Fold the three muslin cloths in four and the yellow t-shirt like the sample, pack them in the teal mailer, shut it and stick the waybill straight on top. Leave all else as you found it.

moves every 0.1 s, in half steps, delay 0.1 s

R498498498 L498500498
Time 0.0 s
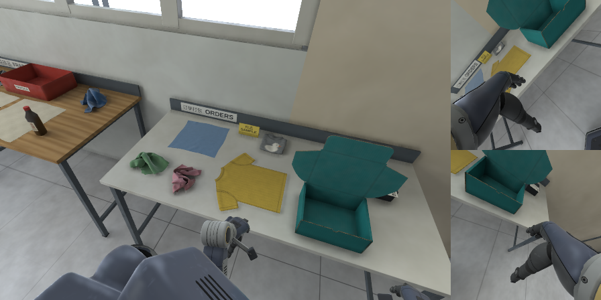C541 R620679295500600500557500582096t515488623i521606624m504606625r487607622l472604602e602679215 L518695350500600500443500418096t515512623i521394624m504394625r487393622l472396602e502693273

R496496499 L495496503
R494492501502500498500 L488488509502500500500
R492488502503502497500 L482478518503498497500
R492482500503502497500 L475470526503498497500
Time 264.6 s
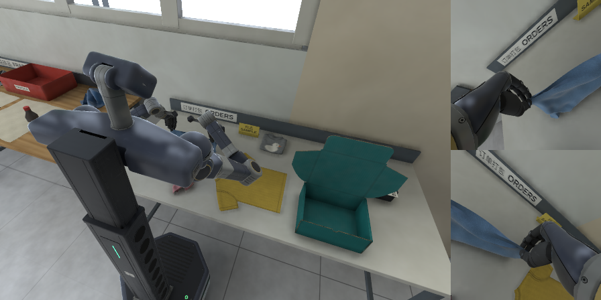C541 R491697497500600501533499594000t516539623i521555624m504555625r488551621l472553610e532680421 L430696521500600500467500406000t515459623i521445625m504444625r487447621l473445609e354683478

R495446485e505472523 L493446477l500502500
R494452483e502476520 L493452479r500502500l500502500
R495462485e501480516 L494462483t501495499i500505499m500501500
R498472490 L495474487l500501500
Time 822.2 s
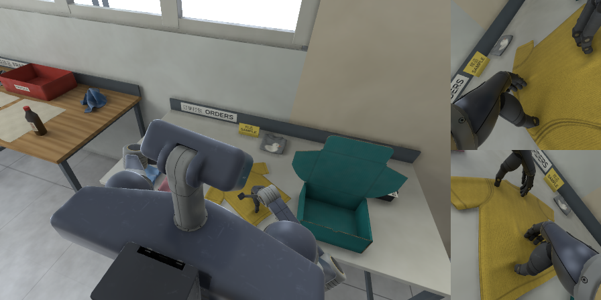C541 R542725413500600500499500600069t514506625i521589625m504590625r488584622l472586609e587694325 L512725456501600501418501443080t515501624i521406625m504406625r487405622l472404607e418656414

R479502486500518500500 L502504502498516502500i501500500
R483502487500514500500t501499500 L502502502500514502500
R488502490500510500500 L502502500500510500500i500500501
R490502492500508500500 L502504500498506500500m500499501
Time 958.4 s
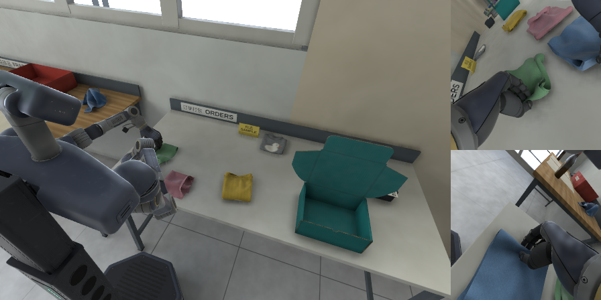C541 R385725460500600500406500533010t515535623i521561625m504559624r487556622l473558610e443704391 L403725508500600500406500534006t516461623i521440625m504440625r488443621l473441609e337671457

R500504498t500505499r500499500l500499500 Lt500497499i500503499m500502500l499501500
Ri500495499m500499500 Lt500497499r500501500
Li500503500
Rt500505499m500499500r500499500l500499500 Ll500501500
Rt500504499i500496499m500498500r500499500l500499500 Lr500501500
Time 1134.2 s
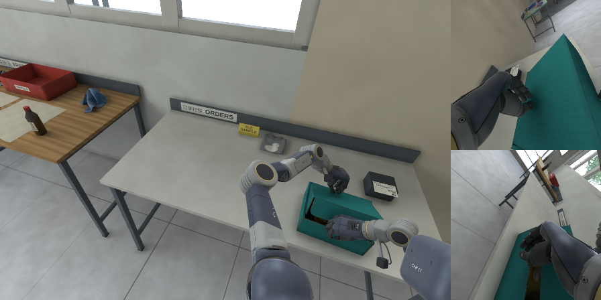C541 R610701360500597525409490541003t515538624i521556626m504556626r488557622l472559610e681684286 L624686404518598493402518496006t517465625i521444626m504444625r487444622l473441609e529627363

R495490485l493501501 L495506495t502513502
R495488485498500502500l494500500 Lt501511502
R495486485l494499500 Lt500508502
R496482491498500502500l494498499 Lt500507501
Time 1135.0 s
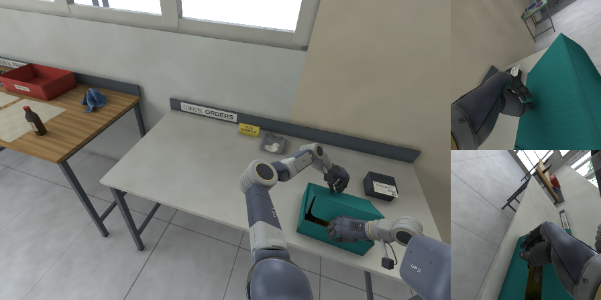C541 R609695355498598520409490540003t515538624i521556626m504556626r488557622l470556609e681682288 L623685404518598492402518496006t515465625i521444626m504444625r487444622l473441609e529627363

R500476502498500502500l495499500
R500482502 Lt501505501
R501486504
R503490503500502500500
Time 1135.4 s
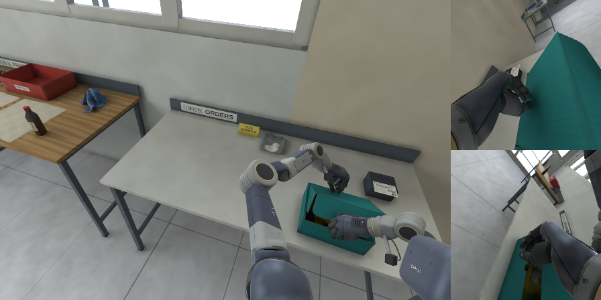C541 R608692355497598519409490540003t515538624i521556626m504556626r488557622l472554609e682681289 L623684404518598493402518496003t514463624i521444626m504444625r487444622l473441609e529626363

R502494502 Lt503506502
Rl493502501 Lt504506502
hold
Rl493503501 Lt505507502
L501510494
L501508494t506507502
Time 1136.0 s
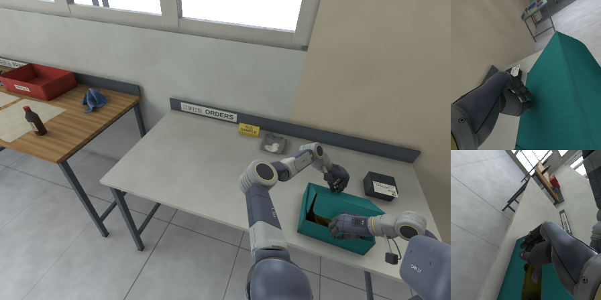C541 R609691355497598518409490541003t515538624i521556626m504556626r488557622l472555609e682680290 L623685405518598493402518496002t513462624i521444626m504444625r487444622l473441609e529626363

Rl493503500 L501504494
L501502494t506507502
R499496496l493503500 L501498494
R497498495 L501498494t506506502
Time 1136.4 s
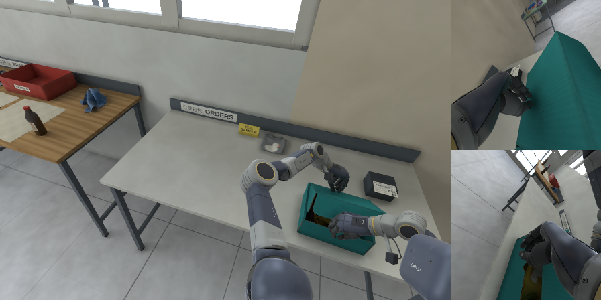C541 R609691356497598518409490541003t515538624i521556626m504556626r488557622l470556609e682680289 L624684405518598492402517497004t514464625i521444626m504444625r487444622l473441609e529626363

R496500491l494502500 L499498494t506505501
R495500487l494501500 Lt505504501
R495500485e505498495 L499502496t504503500
R495502485 Lt503502500
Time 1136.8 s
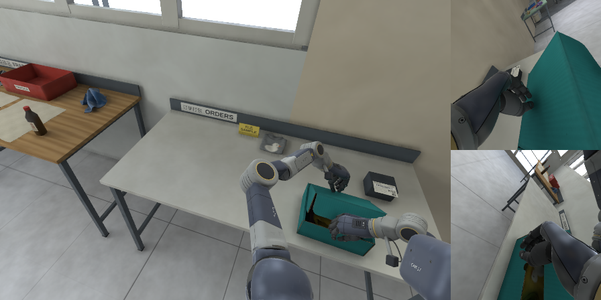C541 R608691354497598519409489541003t515538624i521556626m504556626r488557622l466557609e682681289 L624684405518598492402517497006t517465625i521444626m504444625r487444622l473441609e529626363

R495502487 Lt502501500
R495502487
R495500485l499500500 Lt501499500
R495500485l499499500 Lt500499500
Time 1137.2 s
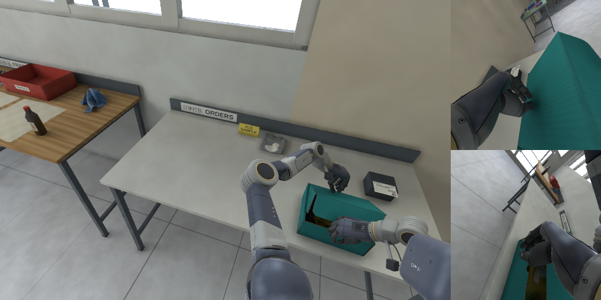C541 R607692351497598519409489541003t515538624i521556626m504556626r488557622l464557609e683681287 L624684404518598492402517497006t518466625i521444626m504444625r487444622l473441609e529626363

R495502489l503499500 Lt500498500
R496502493l507500500 Lt499498500
Rl508501500 Lt499498500
Lt499498500
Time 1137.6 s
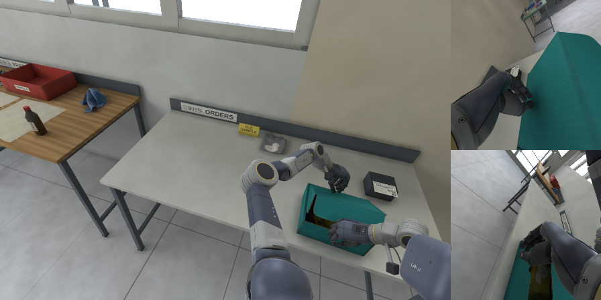C541 R606692349497598519409490541003t515538624i521556626m504556626r488557622l468557609e682682287 L624684404517598492402517497004t517464625i521444626m504444625r487444622l473441609e529626363

Lt498499500
hold
R499498496
R499494496 L500498500
R499490496498498500500 L501498504t500500499
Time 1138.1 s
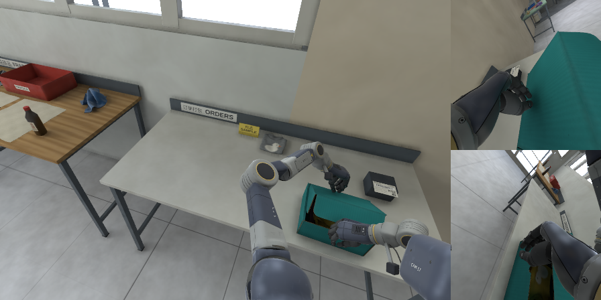C541 R606692349497598518409490541003t515538624i521556626m504556626r488557622l472558609e682681287 L624684404518598492402517497003t515462625i521444626m504444625r487444622l473441609e529626363

R498484498 L502500510
R500480498498498500500 L501500514
R500476498497500503500 L501500516
R500474498495500503500 L503500516
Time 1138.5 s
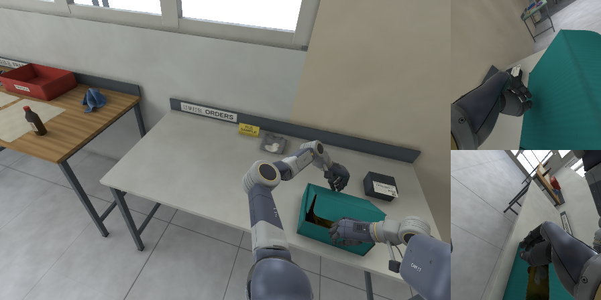C541 R606689349496598517409490540003t515538624i521556626m504556626r488557622l472558609e683680289 L624684407518598492402517497003t515462624i521444626m504444625r487444622l473441609e531627363

R500474498494498501500 L503502516
R500476498496498501500 L501504516
R498476498497498503500 L501508516
R498478500 L501510516
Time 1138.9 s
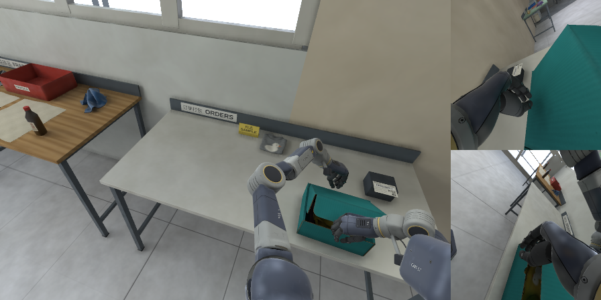C541 R606683349494599513409489539003t515538624i521556626m504556626r488557622l472558609e683676292 L625685412518598492402517497003t515462624i521444626m504444625r487444622l473441609e537631364

R502480508496500501500 L501512516
R501480514 L501514512
R500480520498500500500 L500516508
R503482522498498500500 L499518504
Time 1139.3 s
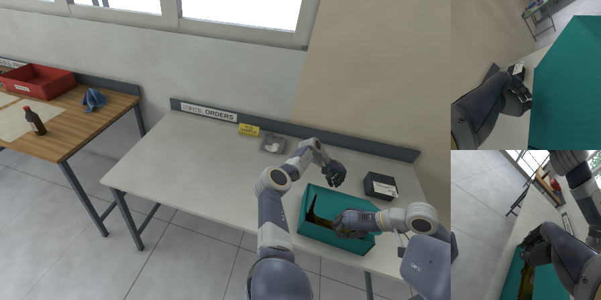C541 R606679351493599511409490539003t515538624i521556626m504556626r488557622l472558609e683672296 L626688415518598492402517497003t515462624i521444626m504444625r487444622l473441609e541634363

R504488520 L498518500
R504494518498500502500 L498516498
R503504514e500498502 L498516498
R504512509 L499514496
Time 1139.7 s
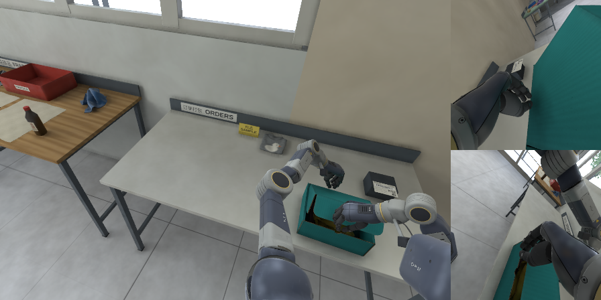C541 R607677356492599509408489539003t515538624i521556626m504556626r488557622l472558609e682670298 L625693416518598492402517497003t515462624i521444626m504444625r487444622l473441609e542637363

R503512505 L499510496
R501510504 L499508496
R500508502 Lt500501501
R501508504 L499506494
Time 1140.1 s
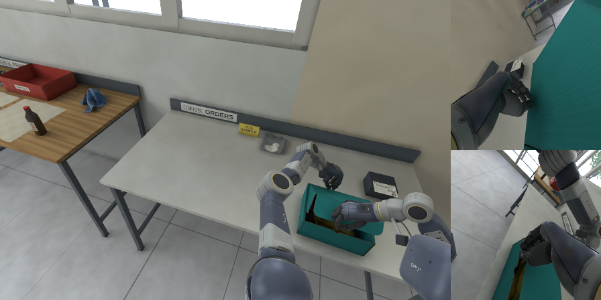C541 R608679357492599509409489539003t515538624i521556626m504556626r488557622l472558609e682671298 L625694416518598492402518497001t515461623i521444626m504444625r487444622l473441609e543638363

R501508504502500498500 Lt501503502
R501510504
R503510503504500499500 Lt502505502
R503512503
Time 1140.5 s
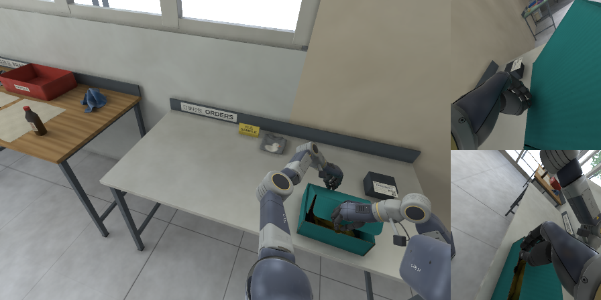C541 R608681358493599510408490539003t515538624i521556626m504556626r488556622l472558609e682672298 L625694416518598492402518497000t514459624i521444626m504444625r487444622l473441609e543638363

R501512504504502499500 Lt502506501
R501510506503502497500 L499506494t502506501
R501510504503500497500 Lt502507501
R501512504 L499506494t503507502
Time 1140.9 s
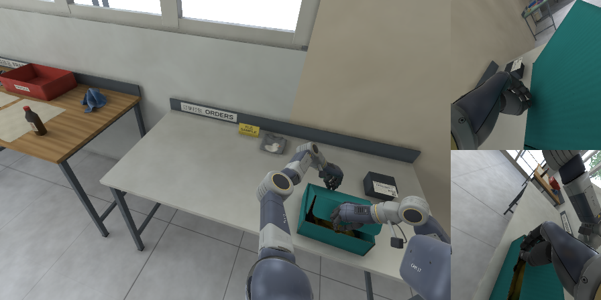C541 R609683360494599513409489539003t515538624i521556626m504556626r488557622l473558609e682674296 L626694416518598492402518497001t514460624i521444626m504444625r487444622l473441609e543638363

R503514503504500499500l499501500 L499506494
R503514505l498501500 Lt503507502
R501512506504502499500 Lt503507502
R501512506503502497500 L497508495
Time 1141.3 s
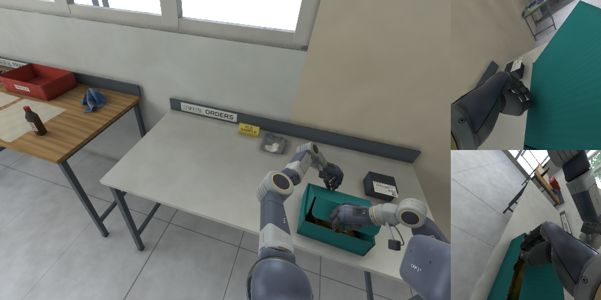C541 R609686361495599515408489539003t515538624i521556626m504556626r488557622l474558609e681675295 L626694416518598492402518497002t514461624i521444626m504444625r487444622l473441609e543638363

R501514504503500497500l497501501 Lt503508502
R501514504l496501501
R500514502502500500500 L499510494
R500512500
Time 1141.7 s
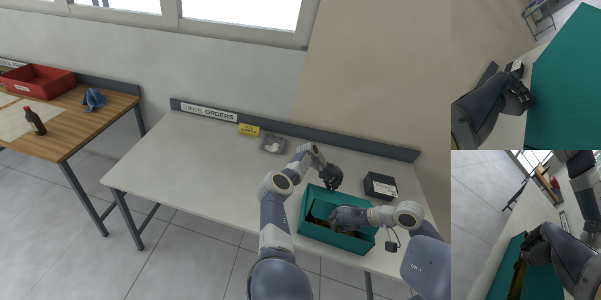C541 R610690362496598518408490539003t515538624i521556626m504556626r488557622l474558609e681677294 L626695416518598492402518497002t515461624i521444626m504444625r487444622l473441609e543638363

R500510498502502500500l496501500 Lt503508502
R500510498l495501500 L497510495
R500508498 Lt503508502
R500506498 Lt503509502
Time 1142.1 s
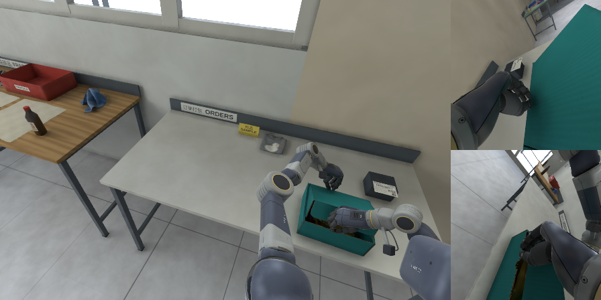C541 R610692362497598519409489539003t515538624i521556626m504556626r488557622l473559609e681679293 L626695416518598492402518497002t515461624i521444626m504444625r487444622l473441609e543639363

hold
hold
R500500502
Rl497500500
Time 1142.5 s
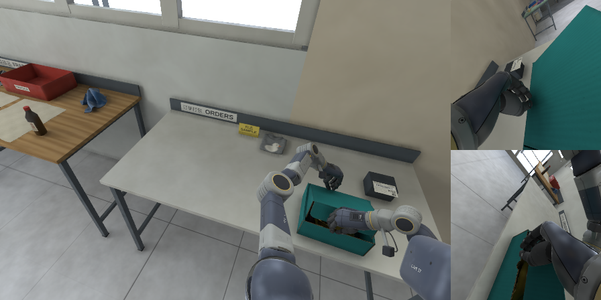C541 R610692361497598519408489539003t515538624i521556626m504556626r488557622l472559609e681679292 L626695416518598492402518497002t515462624i521444626m504444625r487444622l473441609e543639363

Rl496499500 Lt502509502
hold
R500502500 L497510495
R500504500
R500508498e503498497
R502510498l497499500 Lt502510502
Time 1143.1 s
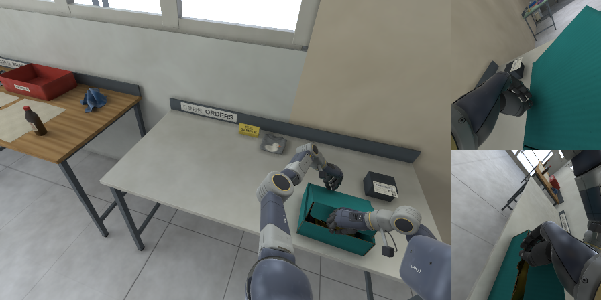C541 R609693361497598519408490539003t515538624i521556626m504556626r488557622l472558609e681679292 L626695416518598492402518497002t515462624i521444626m504444625r487444622l473441609e543639363

R502510498500500500500 L497512495
R500514498 Lt502510503
R499514496
R500514498 L497512497
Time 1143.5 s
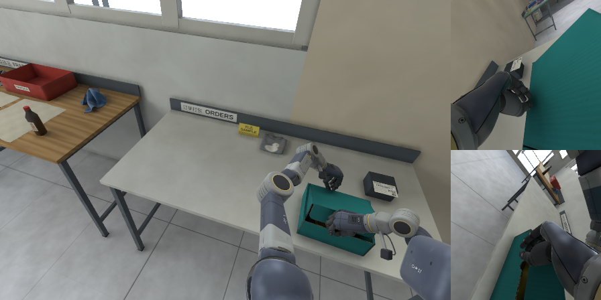C541 R609696361497598520408490538003t515538624i521556626m504556626r488557622l472557609e681680291 L626695416518598492402518497003t515462624i521444626m504444625r487444622l473441609e543639363

R500514498500502500500l496500500
R500514498l495500501 L497514495
R500512498 Lt500509502
R502510500l495500500
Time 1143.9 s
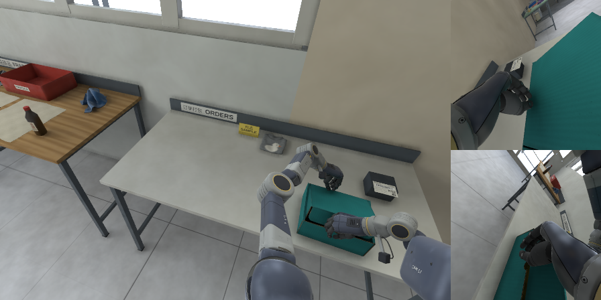C541 R609699360497598520408489538003t515538624i521556626m504556626r488557622l471557610e680683289 L626695416518598492402518497003t516462625i521444626m504444625r487444622l473441609e543639363

R502508502l495499500 Lt500509501
R502506502 L497514497
R502504502l494500500
hold
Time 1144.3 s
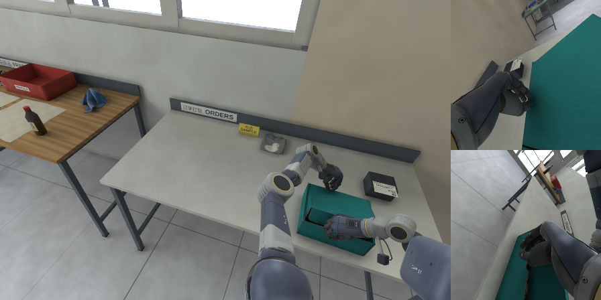C541 R609700359497598520408490538003t515538624i521556626m504556626r488557622l470556610e680684288 L626696416518598492402518496003t516462624i521444626m504444625r487444622l473441609e544639363

Rl494500499 Lt499509502
hold
hold
Rl495500500
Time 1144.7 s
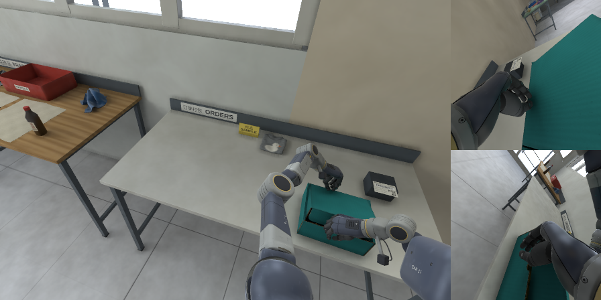C541 R609700359497598520408490538003t515538624i521556626m504556626r488557622l469555609e680684288 L626696416518598492402518497003t515463624i521444626m504444625r487444622l473441609e544639363

hold
R502500502
R503494493
R501488485
R502476483 Lt500508502
R504466483
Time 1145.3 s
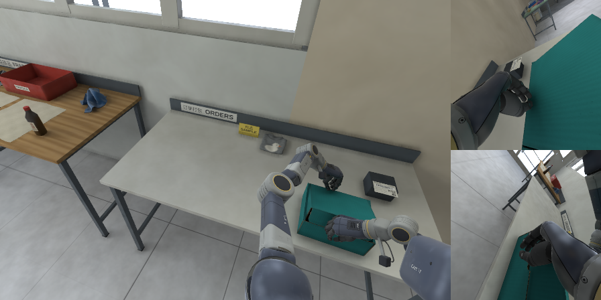C541 R609699357498598520408490539003t515538624i521556626m504556626r488557622l467556609e680684287 L626696416518598492402518497003t515463624i521444626m504444625r487444622l473441609e544639363

R507452486l504502500
R513440493l507502500
R516438497e518460518 Lt500507502
R516442499
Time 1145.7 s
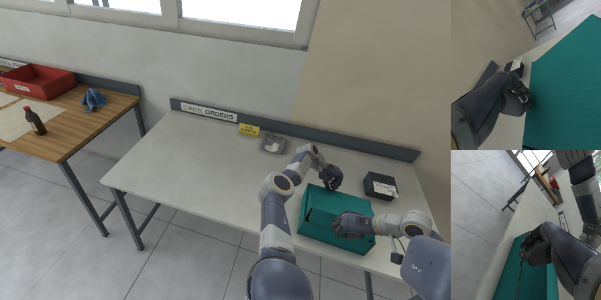C541 R611688355497598520409489539003t515538624i521556626m504556626r488557622l470558609e683680289 L626696416518598492402518497003t515463624i521444626m504444625r487444622l473441609e544639363

R522452507496500501500 Lt499507502
R528462516493498504500
R534472532489498505500 Lt499507502
R537480545487498505500
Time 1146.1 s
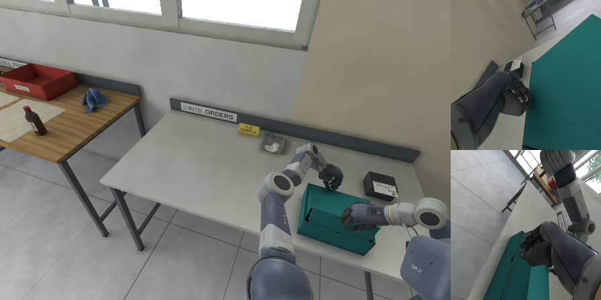C541 R617678358495599516408489539003t515538624i521556626m504556626r488557622l472558609e686672292 L626696416518598492402518497003t515462624i521444626m504444625r487444622l473441609e544639363

R532492552491500504500
R526504552
R518512545 L497512495
R515516540500500500500 Lt499507501
